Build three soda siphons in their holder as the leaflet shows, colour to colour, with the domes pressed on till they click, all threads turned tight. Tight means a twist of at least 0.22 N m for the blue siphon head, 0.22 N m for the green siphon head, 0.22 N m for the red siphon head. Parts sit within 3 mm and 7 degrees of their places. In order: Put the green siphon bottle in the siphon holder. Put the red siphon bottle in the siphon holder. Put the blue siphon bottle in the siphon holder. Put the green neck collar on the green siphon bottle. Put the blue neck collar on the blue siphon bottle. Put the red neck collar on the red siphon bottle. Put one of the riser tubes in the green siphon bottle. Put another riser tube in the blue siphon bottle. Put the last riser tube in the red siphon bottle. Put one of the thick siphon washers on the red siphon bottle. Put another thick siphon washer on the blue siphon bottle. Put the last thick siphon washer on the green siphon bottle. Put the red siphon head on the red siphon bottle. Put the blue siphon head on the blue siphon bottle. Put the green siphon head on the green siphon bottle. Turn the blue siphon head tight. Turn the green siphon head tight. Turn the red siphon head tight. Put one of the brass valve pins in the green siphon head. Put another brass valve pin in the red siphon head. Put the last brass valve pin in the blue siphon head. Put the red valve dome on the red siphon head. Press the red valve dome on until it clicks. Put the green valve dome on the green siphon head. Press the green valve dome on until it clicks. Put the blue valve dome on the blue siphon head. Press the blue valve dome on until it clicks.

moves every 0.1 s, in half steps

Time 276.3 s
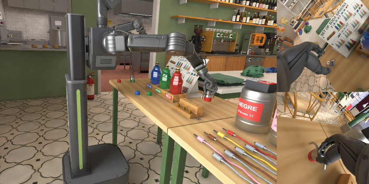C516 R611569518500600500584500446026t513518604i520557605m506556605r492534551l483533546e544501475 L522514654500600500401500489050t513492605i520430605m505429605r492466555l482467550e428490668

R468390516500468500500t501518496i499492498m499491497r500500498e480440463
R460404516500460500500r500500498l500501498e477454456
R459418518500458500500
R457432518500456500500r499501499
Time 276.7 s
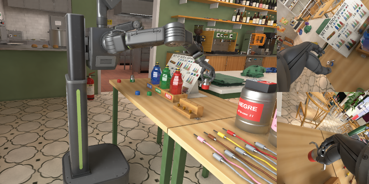C516 R605551521501600499594499466026t513518604i520557605m505557605r492534549l482533544e540492467 L522514654500600500401500489050t513492605i520430605m505429605r492466555l482467550e428490668

R456442520502456501500
R456452520501456503500
R456456520499456502500
R457462518500456500500t500517495r500501499l500501499
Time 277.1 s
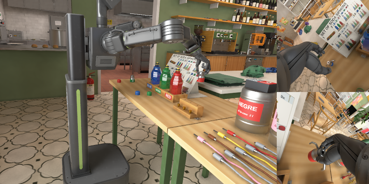C516 R597542525500600499600500493026t513518604i520557605m505557605r491534548l482534543e536490460 L522514654500600500401500489050t513492605i520430605m505429605r492466555l482467550e428490668

R457464518500456500500
R457466518502456501500e482492475
R457466518502456501500
R456466520500456500500
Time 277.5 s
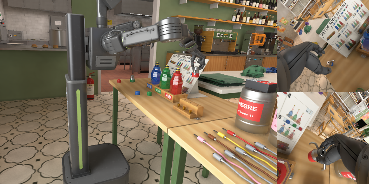C516 R590536528500600500598500520026t513518604i520557605m505557606r491535547l482535543e532489455 L522514654500600500401500489050t513492605i520430605m505429605r492466555l482467550e428490668

R456466520500456500500
R457466521500456500500
R457468518501456503500
R457468518501456503500
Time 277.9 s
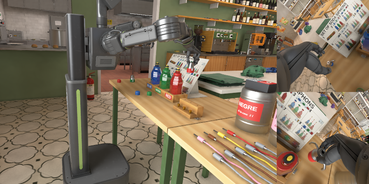C516 R582530532500600500589500546026t513518604i520557605m505557606r491535547l482535543e530489452 L522514654500600500401500489050t513492605i520430605m505429605r492466555l482467550e428490668

R457466518500456500500
R457466518500456500500
R456466520500456500500
R456468520500456500500
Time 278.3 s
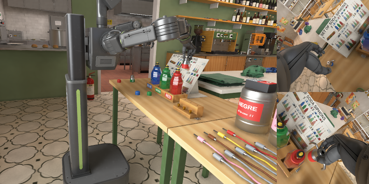C516 R575525536500600500573500568026t513518604i520557605m505557606r491535547l482535543e529488450 L522514654500600500401500489050t513492605i520430605m505429605r492466555l482467550e428490668

R457470521502456501500
R458478519502458501500
R462492517499462502500
R472508511500472500500
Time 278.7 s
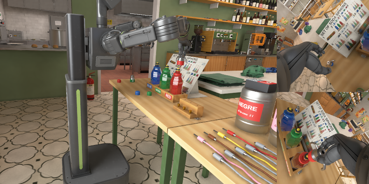C516 R567521539500600500553500585026t513518604i520557605m505557606r491535547l482535543e529488450 L522514654500600500401500489050t513492605i520430605m505429605r492466555l482467550e428490668

R484522504
R493520500502494501500
hold
hold
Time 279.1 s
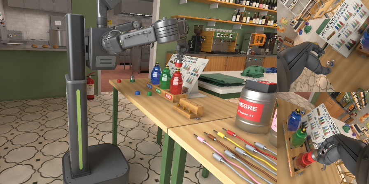C516 R566524540500600500547500588026t513518604i520557605m505557606r491535547l482535543e529490450 L522514654500600500401500489050t513492605i520430605m505429605r492466555l482467550e428490668

hold
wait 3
R497500501499498497500
R495504501497494494500
R495510501498494492500
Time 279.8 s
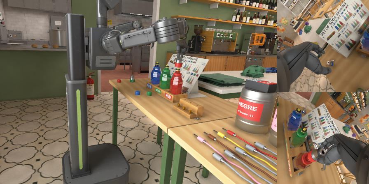C516 R565525540502600499545500589026t513518604i520557605m505557606r491535547l482535543e529490450 L522514654500600500401500489050t513492605i520430605m505429605r492466555l482467550e428490668

R497512501499496495500
R498512499
R498510499
R498510499
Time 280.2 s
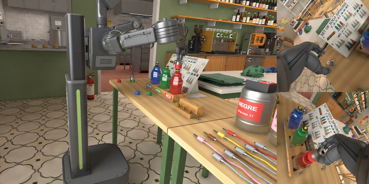C516 R565527541504600499544499590026t513518604i520557605m505557606r491535547l482535543e529491450 L522514654500600500401500489050t513492605i520430605m505429605r492466555l482467550e428490668

R498510499
R498510499
R498510499
R497510498
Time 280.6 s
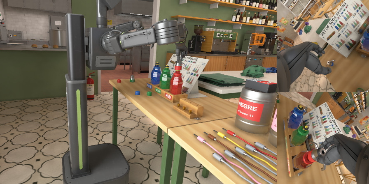C516 R565530541504600499544499590026t513518604i520557605m505557606r491535547l482535543e529492450 L522514654500600500401500489050t513492605i520430605m505429605r492466555l482467550e428490668

R497512498
R498512499
R498510499
R498508499
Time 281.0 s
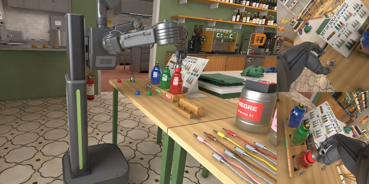C516 R565532540504600499544499590026t513518604i520557605m505557606r491535547l482535543e529492449 L522514654500600500401500489050t513492605i520430605m505429605r492466555l482467550e428490668

hold
hold
hold
R498500499500506500500
R498500499500520500500
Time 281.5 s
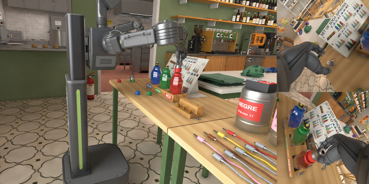C516 R565532540504600499545499589026t512519604i520557605m505557606r491535547l482535543e529493449 L522514654500600500401500489050t513492605i520430605m505429605r492466555l482467550e428490668

R498500499498534499500
R498500499498540499500
R498500499500542500500
R498500499500544500500t501517496m500490496r500501500
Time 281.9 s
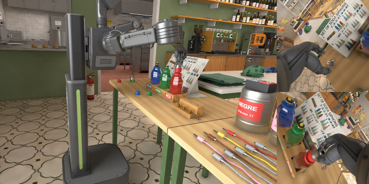C516 R565532541504600498563500577026t511519604i520557605m505557606r491535547l482535543e530492450 L522514654500600500401500489050t513492605i520430605m505429605r492466555l482467550e428490668

R498500499500536500500
R498500499500522500500
hold
hold
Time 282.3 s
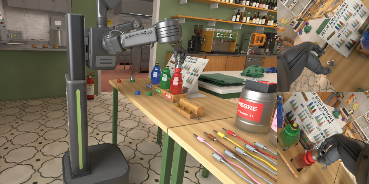C516 R565532541503600497575499566026t510518604i520556605m505557605r492536547l482535543e531491452 L522514654500600500401500489050t513492605i520430605m505429605r492466555l482467550e428490668

Rt503517496m500490496
hold
Rt502510498i499496499m500494498 L502504501t500505500i500495500m500495500
Rt500501500i500499500m500499500 L507516509500502500500
R497498498t500499500i500501500m500501500 L518534517500504500500t500504500
Rt500498500i500501500m500501500 L528554531500506500500
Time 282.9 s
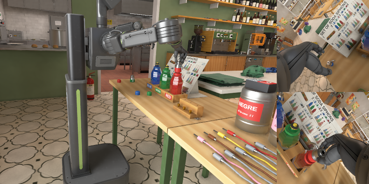C516 R565532541503600497575500566028t511517604i520558605m505558606r492536547l482535543e531491452 L523517655500600500401500490058t512496605i520425605m505425605r492466555l482467550e428491669

R498492499t500498500i500502500m500502500 L539572540500508500500
R498476499t500497500i500502500m500502500 L544582547501510498500
R494456503t501493500i500509500m500509499r500499502l500499502 L548588549501510498500
R482436515t501495500r500499503l500499504 L548590552501510498500e545518499
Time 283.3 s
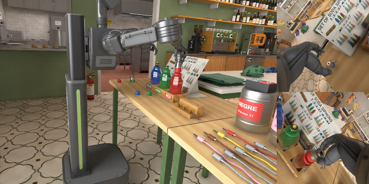C516 R565529541503600497575500566036t511514604i520562605m505562606r492536548l482534543e531489452 L531531663500600500400500495059t512497605i520425605m505425605r492466555l482467550e434495669

R466432531502500501500t501497500i500506500m500506500r500497504 L548592552501510498500e550522497
R445444549502500504500t501500500r500499505 L548592552501510498500
R439462557504500505500l501499503 L548592552501510498500
R445476549r500501503e512466539 L548592552501510498500
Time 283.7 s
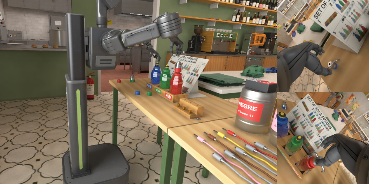C516 R557519548502600498575500566044t512511604i520568605m505568605r492534553l482533547e533483458 L540548673499600499400499502059t512497605i520425605m505425605r492466555l482467550e443500668

R462486533503500502500m500499500r500500502 L546590548501510498500
R479494516l500500501 L539588540501508498500
R491496504502500501500l500500501 L529578526
Rl500500501 L515560514
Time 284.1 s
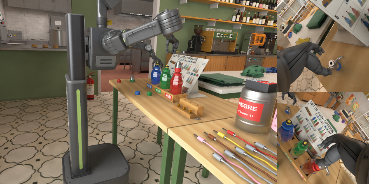C516 R553517553501600500575500566044t512511604i520568605m505568605r492534555l482533549e533480461 L548564680499600499400500507059t512497605i520425605m505425605r492466555l482467550e454508665

L506540506503502499500
hold
L498506499
hold
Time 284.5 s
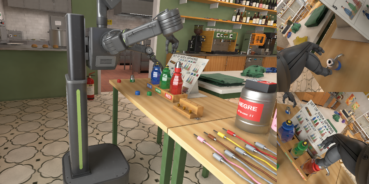C516 R553517553500600500575500566044t512511604i520568605m505568605r492534555l482533550e533480461 L548569681500600500400500508059t513497605i520425605m505425605r492466555l482467550e455511665

hold
hold
hold
L499498497
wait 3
L499508497t500495500i500505500m500505500
L499520497498502499500
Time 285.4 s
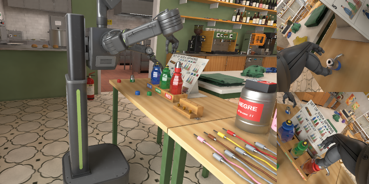C516 R553517553500600500575500566044t512511604i520568605m505568605r492534555l482533550e533480461 L549570681500600500400500508055t513494605i520427605m505427605r492466555l482467550e456511665

L499534497t500495500i500505500m500505500e513514494
L499542497t500496500i500505500m500505500
L499540497t500496500i500505500m500505500
L499532497t500496500i500505500m500505500
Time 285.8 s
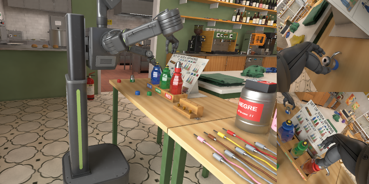C516 R553517553500600500575500566044t512511604i520568605m505568605r492534555l482533550e533480461 L549577681500600499400500509043t513489605i520433605m505433605r492466555l482467550e457514664

L498518496t500496500i500505500m500505500
Lt500496500i500505500m500505500
Lt500496500i500505500m500505500
Lt500496500i500505500m500505500
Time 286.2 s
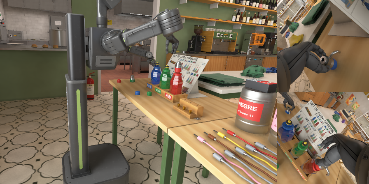C516 R553517553500600500575500566044t512511604i520568605m505568605r492534555l482533550e533480461 L549579681500600499400500509033t513485605i520440605m505439605r492466555l482467550e457515663

Lt500496500i500505500m500505500
Lt500495500i500505500m500505500
Lt500499500i500501500m500501500
Lt500493499i500503499m500503499
R498500499 L498500499t501486496i499506498m500506497r500500498l500500498
Lt502481495i499509498m500508497l501500498
Lm500508497r500500497
L498494499t502482495i499510497m500509497l501499498
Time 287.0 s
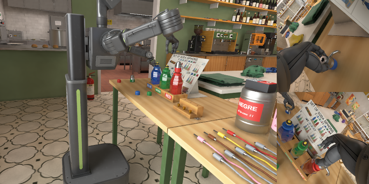C516 R553517553500600500575500566044t512511604i520568605m505568605r492534555l482533550e533480461 L549579681500600499400500509026t513481604i520443605m505443605r492466553l483467548e458515663

L499480497r500500498
L499458495r500500498l500500498
L496430486501498498500
L495406474501496498500r500500498l500500498
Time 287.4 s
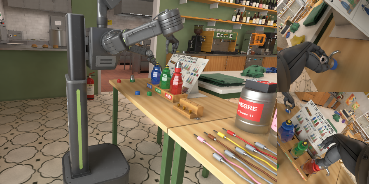C516 R553517553500600500575500566044t512511604i520568605m505568606r492534555l482533550e533480461 L549573680500600500400500509026t513481604i520443605m505443605r492467551l482467546e456512664

Re502502501 L491398448500492500500e472440511
L488402426500488500500r500499498l500499498
L486414406500484500500
L486424394500482500500
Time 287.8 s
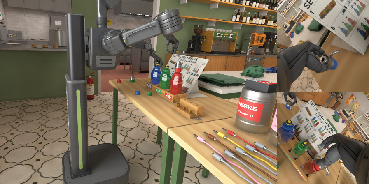C516 R553517553500600500575500566044t512511604i520568605m505568605r492534555l482533550e533480461 L548558671501600500400501503026t513481604i520443605m505443605r492466549l482466544e450502667

L486430387499480502500
L484432386499480502500i498509498r500499499l500499499
L484434386499480502500e511454490
L485434384500482500500
